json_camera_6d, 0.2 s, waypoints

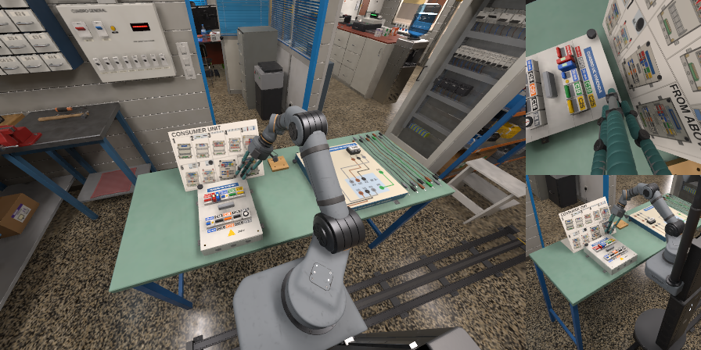R -102 -7 876, -55 67 50, -57 -74 37, 30. Base. Camera 736, 0 -68 -73
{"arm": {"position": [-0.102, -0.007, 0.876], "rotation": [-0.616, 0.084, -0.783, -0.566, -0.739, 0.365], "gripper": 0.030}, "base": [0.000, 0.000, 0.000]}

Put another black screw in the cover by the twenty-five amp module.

{"arm": {"position": [-0.102, -0.006, 0.876], "rotation": [-0.620, 0.088, -0.780, -0.568, -0.736, 0.369], "gripper": 0.017}, "base": [0.000, 0.000, 0.000]}
